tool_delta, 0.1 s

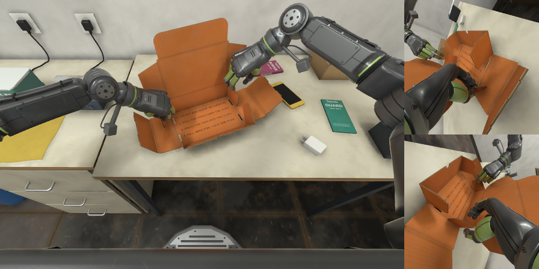R 125 399 488, -6 94 33, -94 7 -35, 32, tips 15 24 124, 24 71 125, 6 72 125, -10 40 65, -22 39 59. L -130 468 398, 2 92 38, -100 1 1, 0, tips 13 -39 124, 23 -50 123, 6 -52 124, -10 -43 56, -22 -42 51. Base. Head 0 55. Camera 518, 0 82 57, 100 0 0

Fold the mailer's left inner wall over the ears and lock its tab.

R504501511500500500480t499509500i500489500m500489500r500500501l500500500 L501501503500501500500t509465482i496518489m499516490r500500500l500500500 B500500500 E499499
